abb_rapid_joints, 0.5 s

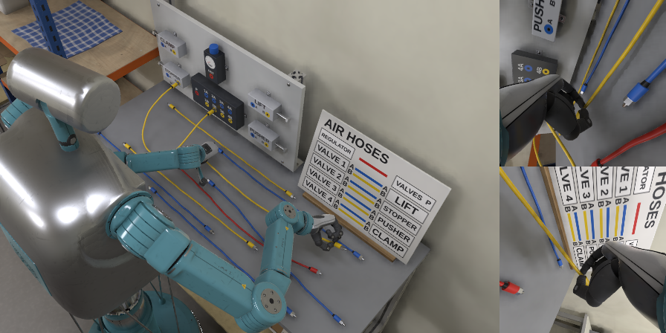R joints 28 55 -45 103 -1 -74 34, 495 -445 108, 6 -65 -75, 100 2 7, 0, tips 17 37 106, 19 54 108, 7 45 63. L joints 24 2 -43 85 -32 -84 35, 489 124 30, 5 47 -88, -100 -2 -7, 0, tips 17 -37 106, 19 -53 108, 7 -44 64. Torso joints 390. Base. Camera -195 -775 1337, 46 45 -77, 70 -72 0
T_ROB_R: MoveAbsJ [28.1,54.5,-44.7,103.4,-0.9,-73.7,33.8], vmax, fine, tool0;
T_ROB_R: g_MoveTo 0.0;
T_ROB_R: Set_thumb [17.5,36.5,106.1];
T_ROB_R: Set_index [19.3,54.2,108.1];
T_ROB_R: Set_middle [6.6,44.8,62.9];
T_ROB_L: MoveAbsJ [23.6,1.7,-43.4,84.5,-32.1,-83.8,35.2], vmax, fine, tool0;
T_ROB_L: g_MoveTo 0.0;
T_ROB_L: Set_thumb [17.2,-37.1,105.9];
T_ROB_L: Set_index [19.3,-53.1,107.8];
T_ROB_L: Set_middle [6.9,-43.9,64.0];
Set_torso [390.2];
Set_base [0.0,0.0,0.0];

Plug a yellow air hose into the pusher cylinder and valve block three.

T_ROB_R: MoveAbsJ [29.1,55.0,-44.8,107.2,1.5,-73.4,30.9], vmax, fine, tool0;
T_ROB_R: Set_thumb [17.8,41.0,103.8];
T_ROB_R: Set_index [19.7,50.2,105.3];
T_ROB_R: Set_middle [6.7,44.9,62.9];
T_ROB_L: MoveAbsJ [22.6,3.5,-43.9,91.7,-30.5,-86.9,30.0], vmax, fine, tool0;
T_ROB_L: Set_thumb [18.1,-41.5,103.5];
T_ROB_L: Set_index [20.0,-48.9,105.4];
T_ROB_L: Set_middle [6.9,-44.9,62.9];
